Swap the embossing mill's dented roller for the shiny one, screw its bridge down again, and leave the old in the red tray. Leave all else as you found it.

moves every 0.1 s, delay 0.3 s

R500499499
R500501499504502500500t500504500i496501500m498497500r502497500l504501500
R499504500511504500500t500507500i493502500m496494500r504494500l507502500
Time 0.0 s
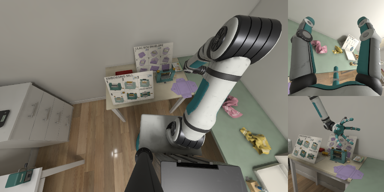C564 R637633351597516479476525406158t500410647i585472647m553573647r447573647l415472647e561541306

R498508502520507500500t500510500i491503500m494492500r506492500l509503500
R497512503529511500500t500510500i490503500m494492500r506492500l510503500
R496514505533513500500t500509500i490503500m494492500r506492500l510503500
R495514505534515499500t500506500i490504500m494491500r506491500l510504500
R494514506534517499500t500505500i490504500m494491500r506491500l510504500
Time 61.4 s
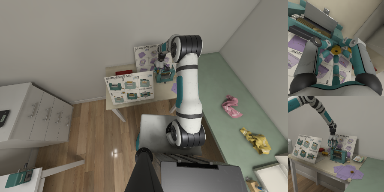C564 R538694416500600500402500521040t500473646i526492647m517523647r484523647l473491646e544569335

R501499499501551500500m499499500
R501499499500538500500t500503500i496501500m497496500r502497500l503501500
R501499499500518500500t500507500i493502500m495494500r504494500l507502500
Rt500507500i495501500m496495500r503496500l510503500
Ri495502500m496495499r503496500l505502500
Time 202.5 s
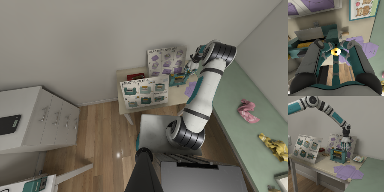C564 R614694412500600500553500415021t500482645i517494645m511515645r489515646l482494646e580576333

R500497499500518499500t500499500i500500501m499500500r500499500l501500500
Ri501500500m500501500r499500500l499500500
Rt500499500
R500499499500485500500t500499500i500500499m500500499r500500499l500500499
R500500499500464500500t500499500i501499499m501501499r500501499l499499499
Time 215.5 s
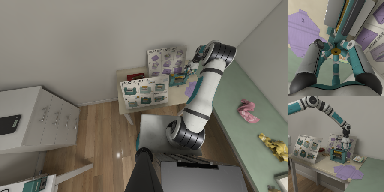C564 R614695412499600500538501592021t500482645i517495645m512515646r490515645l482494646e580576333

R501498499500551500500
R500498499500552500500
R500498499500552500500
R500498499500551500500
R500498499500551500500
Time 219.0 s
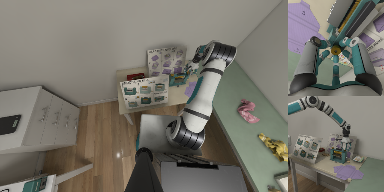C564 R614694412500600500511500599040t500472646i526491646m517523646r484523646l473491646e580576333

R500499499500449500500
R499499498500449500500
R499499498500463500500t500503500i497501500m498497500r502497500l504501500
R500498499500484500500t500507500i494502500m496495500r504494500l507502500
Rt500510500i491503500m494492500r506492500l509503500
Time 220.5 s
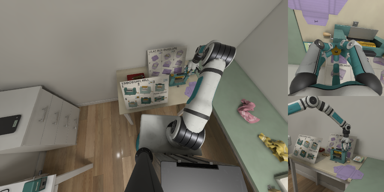C564 R614695412500600499419501559021t500482646i517494645m511515645r490516646l483495645e580577333

R500498499500552500500
R500498499500552500500
R500498499501551500500
R500498499501551500500
R500498500500552500500
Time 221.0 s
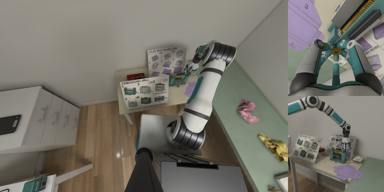C564 R614695412500600499514501599021t500482645i517494645m511515645r490515645l484494645e580576333

R500498500500552500500
R500498500500552500500
R500498499500552500500
R500498499500551500500
R500498499500551500500
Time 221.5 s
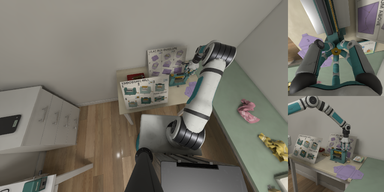C564 R614695412500600500590500544021t500482645i517494645m510515645r490515645l484494645e580576333

R501498499500552499500i474509482m485476481r515475480l526510481
R501498499500552499500
R500498499501551500500
R501498499501551500500
R501498499500552500500
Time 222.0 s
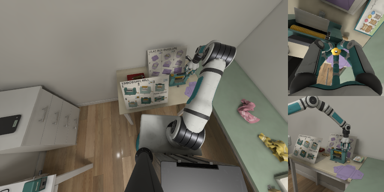C564 R614695412500600500587500450021t500482645i517494645m511515645r490515645l484494645e580576333

R500498499500552500500i475511482l527508481
R500498499500552500500i476513482r512472480l528505481
R500497499500538500500i478516482m481480482r509471479l529501481
R500497499500517500500
Ri479519482m478483482r508469479l529497481
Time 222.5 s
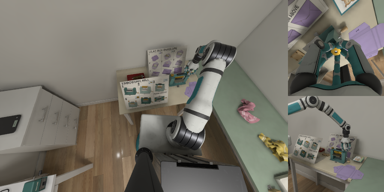C564 R614695412500600500507500400020t500482645i515490644m514512645r493517645l482499645e580576333

Ri479520482l529496481
Rt500519488i479519483r512474481l529497482
Rt500510495i489507493m489491493r508489492l514500493
Rt500499500i500499500m501499500r502502500l500501500
R501496499m501500500r502503500l500501500
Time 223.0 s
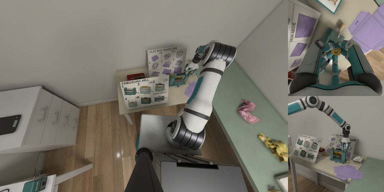C564 R614695412500600500483500401020t500482645i515490644m514512645r487512645l483498645e580576333

Ri501500500l500500499
R500498499t500500499m500500499r502502499l500499499
Rt500499500i502500500m501501499r502501499l500499499
R500494498t500494500i506499500m503505500r499505500l496497500
R500484498t500495501i505502501m500506501l496495501
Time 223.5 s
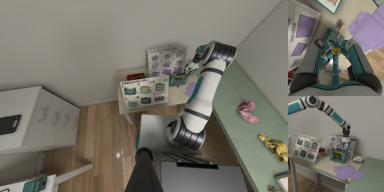C564 R614694412500600500483500401024t500481645i516488645m516513646r487516646l480499646e580576333

R499474497502498499500i505501501m500505501r498504501l496496501
R498468495505494497500t500494501i507501501m501507501r496505501l494495501
R496471492509489495500t500491501i510499501m503508501r494506501l492495501
R495478489511486494500t500488500i512499500m505510500r493508500l490495500
R495484488512484492500t500488500i513498500m506511500r492509500l489495500
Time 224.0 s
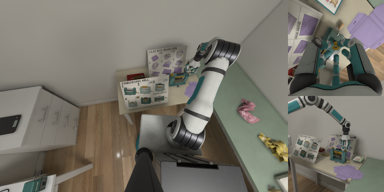C564 R614686411501600503485503401034t500475646i522489646m517518646r486521646l476495646e579572330

R496486489513484491500t500490500i511498500m506510500r493509500l489496500
R495487489512484490500
R496487488512485489500
R495487489512485489500
R496487488511485488500
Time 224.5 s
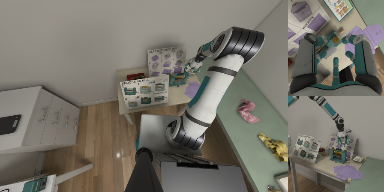C564 R612676407511596526515524404065t500459647i538488646m524532646r476532646l462488647e574554318

R496487488510486487500i501500500
R496488489510486486500
R495488489511486485500
R495487489510487485500
R496487489509489484500
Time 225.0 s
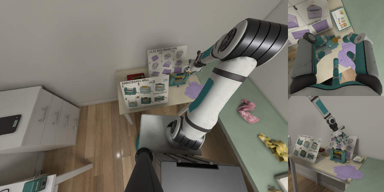C564 R610669402522584550547536419070t500457647i541487646m525535646r475535646l459487647e569543307

R496488489509489484500
R497490491508491486500
R498493493506494490500
R499496496504496494500
hold
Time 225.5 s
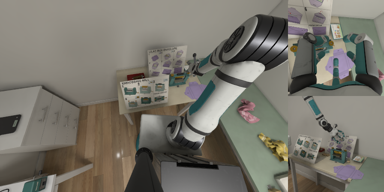C564 R608662398529567568572531438070t500457647i541487646m525535646r475535646l459487647e566538300

hold
hold
R500499498
hold
hold
hold
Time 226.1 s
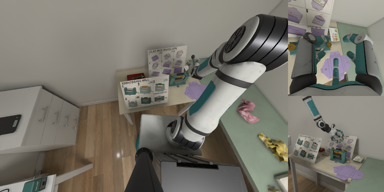C564 R607660397531560574579527445070t500457647i541487646m525535646r475535646l459487647e566538299

hold
hold
hold
hold
hold
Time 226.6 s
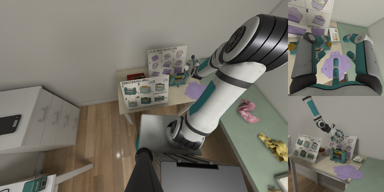C564 R607660396531560574579527445070t500457647i541487646m525535646r475535646l459487647e566538299

hold
hold
hold
hold
hold
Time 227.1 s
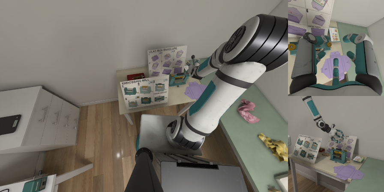C564 R607660396531560574579527445070t500457647i541487646m525535646r475535646l459487647e566538299

done
